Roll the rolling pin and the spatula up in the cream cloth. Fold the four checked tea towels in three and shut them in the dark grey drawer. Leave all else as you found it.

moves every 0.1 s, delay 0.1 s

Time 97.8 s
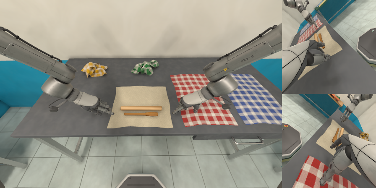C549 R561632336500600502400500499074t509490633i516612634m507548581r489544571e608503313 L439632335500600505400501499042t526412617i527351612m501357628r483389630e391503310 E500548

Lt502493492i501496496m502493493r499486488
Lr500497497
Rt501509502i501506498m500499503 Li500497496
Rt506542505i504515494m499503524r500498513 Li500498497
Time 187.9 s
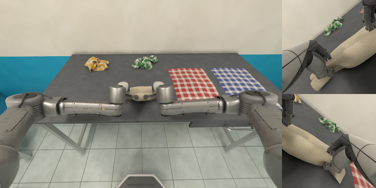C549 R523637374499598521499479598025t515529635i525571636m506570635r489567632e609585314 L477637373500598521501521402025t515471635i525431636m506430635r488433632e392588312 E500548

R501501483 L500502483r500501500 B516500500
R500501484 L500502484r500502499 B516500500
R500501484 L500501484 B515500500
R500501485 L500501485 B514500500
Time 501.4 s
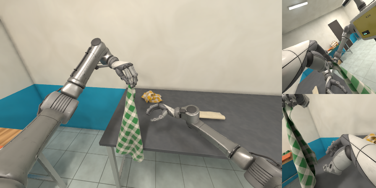C531 R514613381415548479464474590034t514525634i525576635m507576635r489577632e608606295 L489559378545582464436558551000t519448633i526439637m506444636r488448631e423564337 E506530

R493499498489507503500t500503500i500498500m500499500e511482505 Lt500492497
R494499498488507502500t500501500i500499500m500499500r500499500e517466510 Lt500492497
R497500498488508502500t500502500i500498500e517462511 Lt500492497
R498501498489507502500t500499500i500500501m500499500 Lt500492497
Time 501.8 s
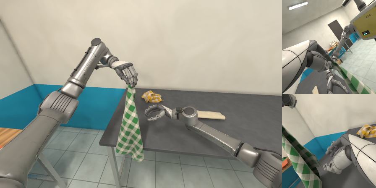C531 R511613381411541480474490596030t515528634i525574635m507575635r489575632e614598297 L489559378545582464436558551000t519448633i526439637m506444636r488448631e423564337 E506530

R499501498493505501500i500501500 Lt500492497
R499499499497502500500i500501500 Lt500492497
R500499499 Lt500492497
Lt500492497
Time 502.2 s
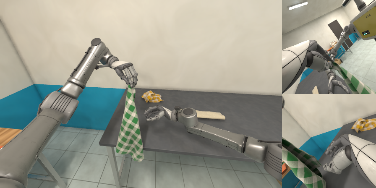C531 R510613381409537483482500598030t515528634i525574636m506574635r489575632e618590299 L489559378545582464436558551000t519448633i526439637m506444636r488448631e423563337 E506530

R499499498i500499500r500499500 Lt500492497
R493501498m500499500e494500505 Lt500492497
R485504497t500501500e491499508 Lt500492497
R479507497e487501510 Lt500492497
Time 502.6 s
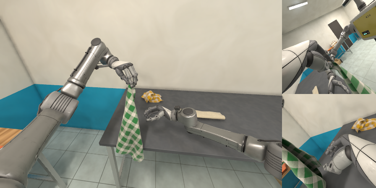C531 R509614381409537483481500598030t515528634i525573636m506574635r489574631e617589300 L489559378545582464436557551000t519448633i526439637m506444636r488448631e423563337 E506530

R476508497e485504509 Lt500492497
R476507497e484504509 Lt500492497
R478507497t500501500i500499500m500499500r500499500e485504509 Lt500492497
R481506497t500503499i500497499e486504508 Lt500492497
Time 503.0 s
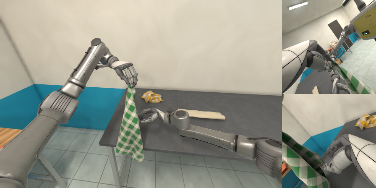C531 R500617380409537482481500598028t515528634i525573636m506573635r489574631e612590303 L489559378545582464436558551000t519448633i526439637m506444636r488448631e423564336 E506530

R483505497t500501500i500498500r500498500e488502507 Lt500492497
R483503497t500502500i500498500 Lt500492497
R484504497t500507498i499496499m500498499 Lt500492497
R486503497t500499500i500499500m500501500 Lt500492497
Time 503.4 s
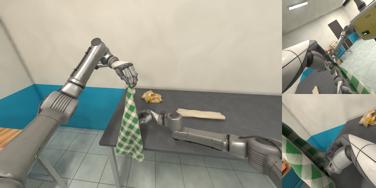C531 R492620379409537482481500598025t515530634i525571635m506572635r489572631e607591306 L489559378545582464436558551000t519448633i526439637m506444636r488448631e423563337 E506530

R488503497t500504499i500497499m500499500r500499500 Lt500492497
R492501498t499497502i501501501m500500501 Lt500492497
R495501498t499500500i500499500 Lt500492497
Rt500509498i499495499m500497499 Lt500492497
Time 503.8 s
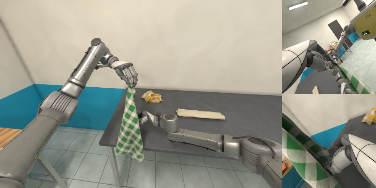C531 R487621378409537482481500598020t516533633i525568635m506572635r489571631e604592307 L489559378545582464436558551000t519448633i526439637m506444636r488448631e423563337 E506530

Rt500499500i500501500m500498500 Lt500492497
R500499499t500498501i500500501r500498500 Lt500492497
Ri501502500m500501500r500497500 Lt500492497
Rt500506499i500496499m500499499 Lt500492497
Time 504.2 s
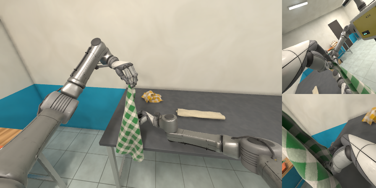C531 R486622378409537483481500598019t516534634i525568635m506570635r489570631e603592307 L489559378545582464436558551000t519448633i526439637m506444636r488448631e423563337 E506530

Rt500501500i500499500m500499500 Lt500492497
Rt500503499 Lt500492497
Rt501510497i499496498m500497499 Lt500492497
Rt500499500i500499500m500499500r500498500 Lt500492497
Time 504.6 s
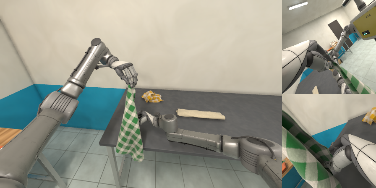C531 R486622378409537483481500598016t516536634i525566635m506569635r489568631e603593307 L489559378545582464436558551000t519448633i526439637m506444636r488448631e423563337 E506530

Rt500498502i500499501m500497501r500497500 Lt500492497
Rt499498501i500501501m500500501 Lt500492497
Rt501513496i499493497m500496498 Lt500492497
Rt500501500i500498500m500497500r500498500 Lt500492497
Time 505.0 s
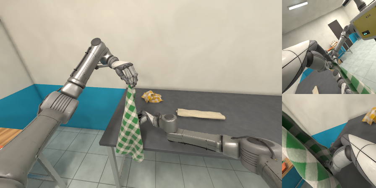C531 R486622378409537483481500598012t516537634i524564635m506566636r489565631e603593307 L489559378545582464436558551000t519448633i526439637m506444636r488448631e423563337 E506530

Ri501502501m500500501r500497500 Lt500492497
Rt499503499i500499500m500499500r500496500 Lt500492497
Rt502518493i499490496m500494497r500496500 Lt500492497
Rt502525489i498486494m500492496 Lt500492497
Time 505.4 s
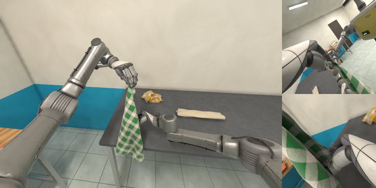C531 R486622378409537483481500598007t517541633i525562635m506565635r489562631e603592307 L489559378545582464436558551000t519448633i526439637m506444636r488448631e423563337 E506530

Rt498491503i501504502m500499501r500501500 Lt500492497
Rt499500500i500499500m500501501r500499500 Lt500492497
Rt500511496i499493497m500498499 Lt500492497
Rt502522491i498487495m500494498r500497500 Lt500492497
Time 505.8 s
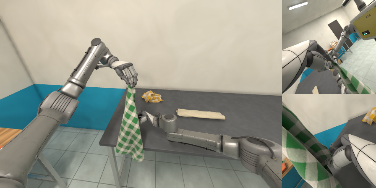C531 R486622378409537483481500598001t518544633i525561635m506561634r489560631e603593307 L489559378545582464436558551000t519448633i526439637m506444636r488448631e423563337 E506530

Rt502520491 Lt500492497
Rt502519491i498488495m499495498 Lt500492497
Rt502520491i497487495m499495498r500499500 Lt500492497
Rt502520491 Lt500492497
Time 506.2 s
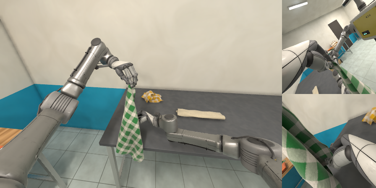C531 R486622378409537483481500598000t518547632i525559634m506559634r489558631e603593307 L489559378545582464436558551000t519448633i526439637m506444636r488448631e423563337 E506530

Rt502520491m500495498 Lt500492497
Rt502520491i498486495r499499500 Lt500492497
Rt502520490i498486494 Lt500492497
Rt502520490i498485494m500494497r500499500 Lt500492497
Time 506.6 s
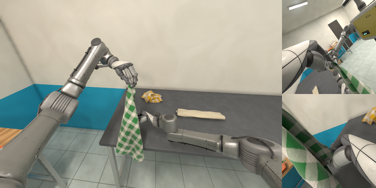C531 R486622378409537483481500598000t518548632i524560635m506559634r489557632e603592307 L489559378545582464436558551000t519448633i526439637m506444636r488448631e423563337 E506530

R501498499t502520491 L500498498500499500500t500492497
R505495499501501497500t502520490 L499497499500497500500t500492497
R510493498502503494500t502521491 L498496499501496500500t500492497
R514490497503504493500t502521491 L498494499501495501500t500492497
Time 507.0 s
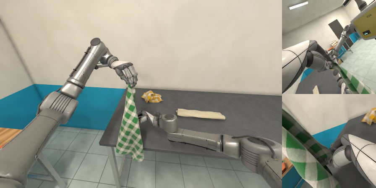C531 R487621378409539483482500598000t518548632i524560635m506559634r489556632e604591308 L488558378546582465435558549000t519448633i526439637m506444636r488448631e422564336 E506530

R517489497502503492500t502521491e515471502 L498493500501494501500t500492497
R520488498502503492500t502521490r500499500e515471501 L497492500501494501500t500492497
R521489497502503492500t502521489i498484493m500493497 L496492500500495500500t500492497
R522486498502504492500t502521489 L497492501500495500500t500492497
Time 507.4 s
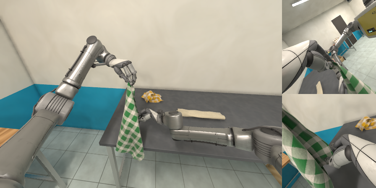C531 R494618378414549489487499599000t518549632i524560635m506559634r489556632e611579308 L487556379547583470430556545000t519448633i526439637m506444636r488448631e419564335 E506530

R522485498502504492500t502521489 L497491501501494501500t500492497
R522484498502503492500t502521490 L496491501501494501500t500492497e493493499
R522484498502503492500t502521490 L496490500501495501500t500492497
R521484498502503492500t502521490 L495491501500495501500t500492497
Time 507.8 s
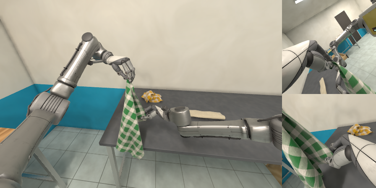C531 R504612378419559496493497600000t518549632i525560635m507559634r489555631e618564307 L486553380549584474426555539000t519448633i526439637m506444636r488448631e415563334 E506530

R519483498503503492500t502521490 L496492501500494500500t500492497
R517482499503504491500t502521490 L497491501501494500500t500492497
R516481498504505490500t502521490 L496491501501494501500t500492497
R516479498504505489500t502521490 L496491500500494501500t500492497
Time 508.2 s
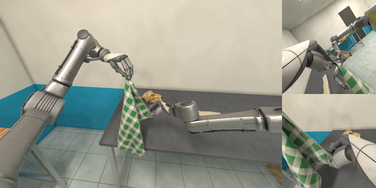C531 R513606378427568503498493600000t518549632i525560635m507559634r489555631e621549305 L484549381550584479423554533000t519448633i526439637m506444636r488448631e411562333 E506530

R516477498505505489500t502521490e496456496 L496491500500493501500t500492497
R516475498505505489500t502521490e494456495 L496491501501493501500t500492497
R516474498504505489500t502521490 L496490501501494501500t500492497
R515473499504506489500t502521490 L496490501500494501500t500492497
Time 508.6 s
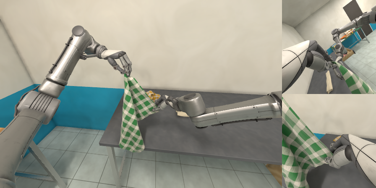C531 R520597378439578514504486599000t518549632i525560635m507559634r489555631e621531302 L483546383550585484419553526000t519448633i526438637m506444636r488448631e408560332 E506530

R514472499505506489500t502521490 L496491501500494501500t500492497
R512472499505505489500t502521490 L496491501500493501500t500492497i498513495
R510471499504505489500t502521490e485463492 L496491501501493501500t500492497
R509470499504506489500t502521490e483462492 L496491501501494501500t500492497
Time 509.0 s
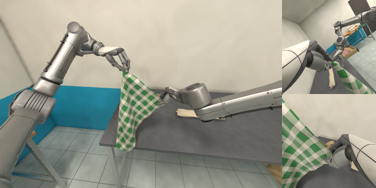C531 R527586379454585524509478597000t518549632i525560635m507558634r489555631e618515298 L481542384550586489416551518000t519448633i526438637m506444636r488448631e405559331 E506530

R507470499504506489500t502521490e482465492 L496490501501494501500t500492497
R506468500504504488500t502521490e481466491 L496490501500493501500t500492497
R505465501504503487500t502521490e480466489 L496491502500493501500t500492497
R504461501504502488500t502521490e479466487 L496490502500494501500t500492497
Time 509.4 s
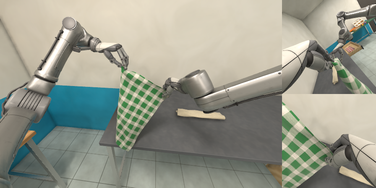C531 R531573379470590532512470595000t518549632i525560635m507558634r489555631e612499294 L479538385549587494414550510000t519448633i526439637m506444636r488448631e402557330 E506530

R504457500504502488500t502521490e484471487 L496489502500494501500t500492497
R504456500504503488500t502521490e487477488 L496489501500494501500t500492497
R504455501504503488500t502521490e483477487 L496489501501493501500t500492497
R503457501504502487500t502521490e480475486 L496489502501493501500t500492497
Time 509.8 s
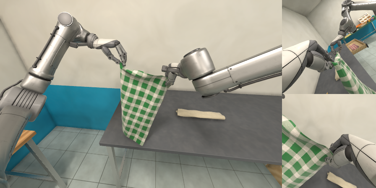C531 R534555381488592538510463592000t518549632i525560635m507558634r489555631e606487287 L477535387548588498412548502000t519449633i526439637m506444636r488448631e400554329 E506530

R502457500505502487500t502521490e480476487 L496489501500494501500t500492497
R503461500505503488500t502521490e486486493 L497491501500494501500t500492497
R502466500504503488500t502521490e488491497 L498493501500494501500t500491497
R502473500504502488500t502521490e485491498 L499494501500494501500t500491497
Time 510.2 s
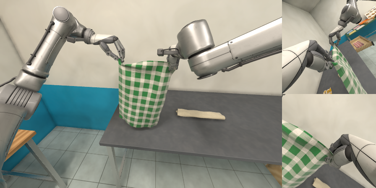C531 R536537382506590544505456589000t518549632i525560635m507558634r489555631e599477281 L475530389547588503412547493000t519449633i526439637m506444636r488448631e398551328 E506530

R501479500504502489500t502521490 L499494500500494501500t500491497
R500489499503502493500t502521490 L499496498501496501500t500492497
R500495499t502521490 L500498498t500492497
Rt502521490 Lt500492496
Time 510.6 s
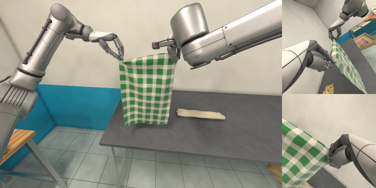C531 R537529382520585548501451587000t518549632i525560635m507559634r489555631e593473279 L474528389545589507412546487000t519448633i527439637m506444636r488448631e396550327 E506530

Rt502521490 Lt500492496
Rt502521490 Lt500491497
Rt502521490 Lt500491497
Rt502521490 Lt500491497
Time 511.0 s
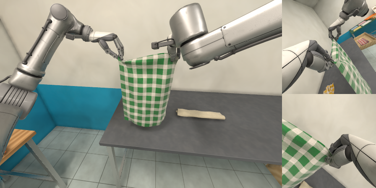C531 R537529382521585548501451587000t518549632i525560635m507559634r489555631e593473279 L474529389545589507412546487000t519449633i526439637m506444636r488448631e396550326 E506530

R501499498t502521490 Lt500491497
Rt502521490 Lt500491497
Rt502521490 Lt500491497
Rt502521490 Lt500491496
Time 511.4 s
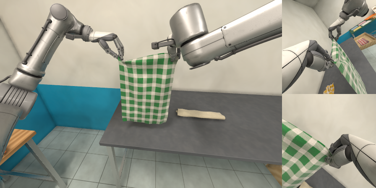C531 R537528382521585548501451587000t518549632i525560635m507559634r489555631e593473279 L474529389545589507412546487000t519448633i527439637m506444636r488448631e396550327 E506530

Rt502521490 Lt500491496
Rt502521490 Lt500491496
Rt502521490 Lt500491497m500505498
Rt502521490 Lt500491497
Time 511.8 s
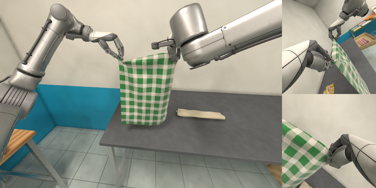C531 R537529382521585548501451587000t518549632i525560635m507559634r489555631e593473279 L474529389545589507412546487000t519448633i527439637m506444636r488448631e396550327 E506530

Rt502521490 Lt500491497
Rt502521490 Lt500491496
Rt502521490 Lt500491496
Rt502521490 Lt500491496
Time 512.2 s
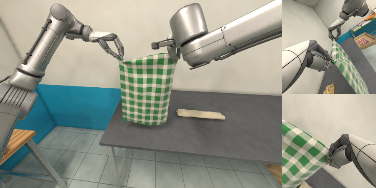C531 R537529382521585548501451587000t518549632i525560635m507559634r489555631e593473279 L474529389545589507412546487000t519448633i527439637m506444636r488448631e396550327 E506530

Rt502521490 Lt501491496
Rt502521490 Lt501491496
Rt502521490 Lt501491497i497513496
Rt502521490 Lt501490497
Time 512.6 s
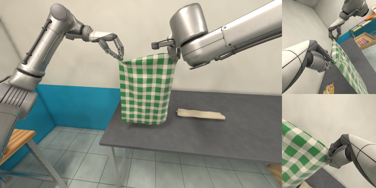C531 R537529382521585548501451587000t518549632i525560635m507559634r489555631e593473279 L474529389545589507412546487000t519449633i527439637m506445636r488448631e396550327 E506530

Rt502521490 Lt501490497
Rt502521490 Lt501490496
Rt502521490 Lt501490496m500505497
Rt502521490 Lt501490496
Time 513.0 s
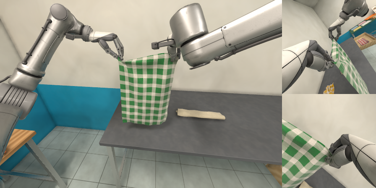C531 R537529382521585548501451587000t518549632i525560635m507559634r489555631e593473279 L474529389545589507412546487000t519449634i527439637m506445636r488448631e396550327 E506530

Rt502521490 Lt501490496
Rt502521490 Lt501490496
Rt502521490 Lt501490496
Rt502521490 Lt501489496
Rt502521490 Lt501489496
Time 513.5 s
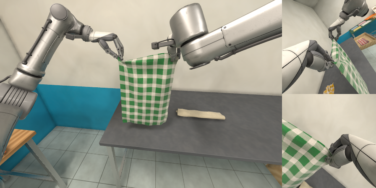C531 R537529382521585548501451587000t518549632i525560635m507559634r489555631e593473279 L474529389545589507412546487000t519449634i527440637m506445636r488448631e396550327 E506530

Rt502521490 Lt501489496
Rt502521490 Lt501490496
Rt502521490 Lt501490496
Rt502521490 L501499499t501490496
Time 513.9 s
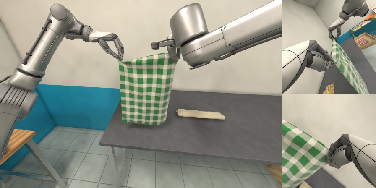C531 R537529382521585548501451587000t518549632i525560635m507559634r489555631e593473279 L474529389545589507412546487000t519449634i527440637m506445636r488448631e396550327 E506530

R502500503t502521490 L501499503500497499500t501489496
R502500509502499500500t502521490 L501500508500495498500t501489496
R503501514t502521490 L502501514501494497500t501489496
R503502517502500500500t502521490 L503502518501493497500t501490496
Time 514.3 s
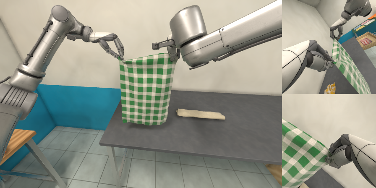C531 R537529386520584549500449586000t518549632i525560635m507559634r489555631e593474281 L474529392547588510414547482000t519449634i527440637m506445636r488448631e396550327 E506530

R504502520503500500500t502521490e495508515 L503502520501493497500t501490496e505501503
R504502522503499500500t502521490e495509515 L502502521501493497500t501490496
R504501523503499500500t502521490 L502501523501493497500t501488495i496514495
R504502524503500500500t502521490 L503501524502493497500t501485494i496515494m500506497
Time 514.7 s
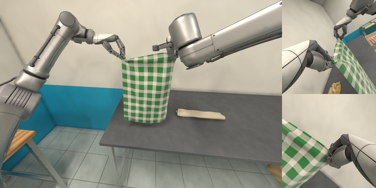C531 R538530395520583552500447585000t518549632i525560635m507558634r489555631e592477285 L475530402549586515418551474000t519449634i527440637m506445636r488448631e397551327 E506530

R505502524503500500500t502521490 L504502524502493497500t501488495i496514495m500505497
R505502524503499500500t502521490 L504502524501493497500t501485494i496515494m500506497
R504502523503499500500t502521490e494513516 L504502523501493497500t502483492i496517493
R504502522503500500500t502521490e492512516 L503502522502493498500t502480491i496518493m500507496
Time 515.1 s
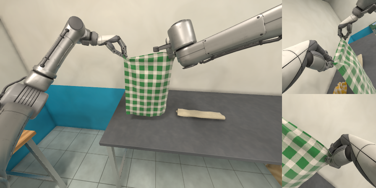C531 R540531406520581555499444583000t518549632i525560635m507558634r489555631e591482292 L477531414551583521424556467000t519449634i526440637m506445636r488448631e402552330 E506530

R503502521503500500500t502521490e493513516 L503502521502493498500t502477489i496520492m500508495
R503502521503499500500t502521490 L503502521502493498500t503475488i495521491m499509495
R504502523503499500500t502521490 L503503522502494498500t503475488m499509495
R504502524503500500500t502521490 L504502523501494498500t503475488i496521491
